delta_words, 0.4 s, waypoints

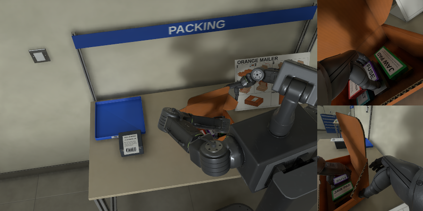R 306 1155 1010, -29 84 -46, -84 0 54, 70, tips 11 -2 104, 18 80 105, 3 81 106, -10 80 103, -23 79 90. L 225 1287 904, 0 100 0, 35 0 -94, 55, tips 12 -5 105, 17 -73 105, 3 -73 105, -10 -73 102, -23 -69 92. Base. Camera 1327, -4 76 65, 100 5 0

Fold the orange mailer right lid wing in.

R left 14 up 1 near 10 tipnear 11 cw 12 tipleft 8 close 50t503538497i499480500m500489499r500493500l499496502 L down 3 tipaway 0 close 16t501481499i500508500m500505500r499502500l500500500 B500500500
